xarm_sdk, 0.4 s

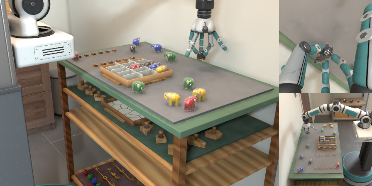R 772 -95 105, 0 0 -100, 8 100 0, 31, tips 0 -23 147, 108 -36 134, 13 19 147, -14 19 147, -104 -34 137. Base. Camera -309 -1164 522, 53 76 -38, 82 -57 0
arm.set_servo_cartesian([772.0, -94.8, 105.0, 179.9, -0.1, 175.5])
arm.set_gripper_position(165)
arm.move_thumb(0.0, -23.3, 147.2)
arm.move_index(108.1, -35.5, 133.5)
arm.move_middle(13.5, 18.8, 147.0)
arm.move_ring(-13.6, 19.1, 146.9)
arm.move_little(-104.2, -33.9, 136.8)
base.move(0.0, 0.0, 0.0)

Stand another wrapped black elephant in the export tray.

arm.set_servo_cartesian([762.6, -91.2, 105.6, 179.9, -0.2, 175.5])
arm.set_gripper_position(83)
arm.move_thumb(0.0, -19.4, 145.5)
arm.move_index(107.9, -35.6, 133.8)
arm.move_middle(11.5, 15.9, 145.5)
arm.move_ring(-12.0, 16.4, 145.5)
arm.move_little(-107.5, -34.8, 133.9)
